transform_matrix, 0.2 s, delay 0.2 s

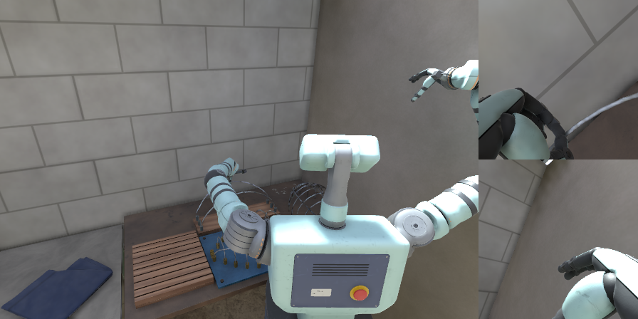R 378 -352 687, 62 35 -70, 78 -28 55, 81, tips 13 -10 103, 18 89 104, 3 90 105. L 742 311 119, 18 -7 -98, -92 -36 -14, 0, tips 14 -33 90, 16 -43 91, 5 -37 54. Base. Camera -548 240 827, 92 1 -40, 1 -100 0
right matrix: 0.007 0.783 0.622 0.378 0.893 -0.285 0.348 -0.352 0.450 0.554 -0.701 0.687; gripper: 0.081; thumb: 0.013 -0.010 0.103; index: 0.018 0.089 0.104; middle: 0.003 0.090 0.105
left matrix: 0.343 -0.922 0.179 0.742 -0.931 -0.359 -0.065 0.311 0.124 -0.144 -0.982 0.119; gripper: 0.000; thumb: 0.014 -0.033 0.090; index: 0.016 -0.043 0.091; middle: 0.005 -0.037 0.054
base: 0.000 0.000 0.000

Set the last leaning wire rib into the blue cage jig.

right matrix: 0.006 0.782 0.623 0.378 0.894 -0.284 0.347 -0.352 0.448 0.555 -0.701 0.687
left matrix: 0.361 -0.932 -0.008 0.709 -0.923 -0.356 -0.144 0.298 0.131 0.059 -0.990 0.135; thumb: 0.018 -0.051 0.077; index: 0.020 -0.027 0.078; middle: 0.005 -0.038 0.053
